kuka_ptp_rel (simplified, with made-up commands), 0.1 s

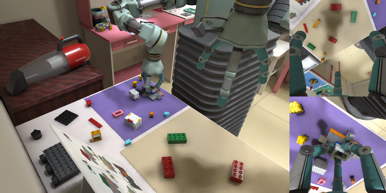R joints 78 24 -95 119 -140 109 146, 384 -72 30, 1 -5 -100, -9 99 -5, 18, tips 0 -17 144, 13 9 145, -15 9 145. L joints 121 53 -100 96 -116 128 -92, 471 324 321, 0 0 -100, 0 -100 0, 142, tips 0 82 147, 71 -41 147, -71 -41 147. Torso joints 305. Base. Camera 860 542 577, -47 -64 -61, -82 57 2

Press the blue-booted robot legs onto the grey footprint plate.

R: PTP_REL {A1 0.69, A2 -0.05, A3 0.43, A4 0.25, A5 0.63, A6 0.52, A7 -0.09}
R: GRIP(23.2)
R: SET_thumb({thumb_x 0.0, thumb_y -2.5, thumb_z -0.7})
R: SET_index({index_x 1.6, index_y 1.6, index_z -0.5})
R: SET_middle({middle_x -1.9, middle_y 0.8, middle_z -0.6})
